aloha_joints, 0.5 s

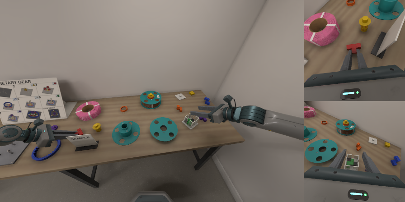R joints 71 78 -87 132 -134 32 38, 575 -280 141, 66 47 -58, 58 -82 1, 66. L joints 48 94 -79 110 -61 28 -55, 477 493 19, 46 -45 -77, -70 -71 0, 19. Torso joints 674. Base. Head 0 41. Camera 137 1 607, 75 0 -66, 0 -100 0
[0.830, 1.646, -1.381, 1.922, -1.067, 0.481, -0.962, 0.15, 1.242, 1.367, -1.519, 2.300, -2.336, 0.557, 0.657, 0.51, 0.674, 0.000, 0.000, 0.000, 0.001, 0.721]

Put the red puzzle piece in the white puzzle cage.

[0.846, 1.669, -1.349, 1.942, -1.081, 0.521, -0.923, 0.12, 1.282, 1.337, -1.513, 2.304, -2.239, 0.615, 0.702, 0.51, 0.674, 0.000, 0.000, 0.000, -0.001, 0.721]
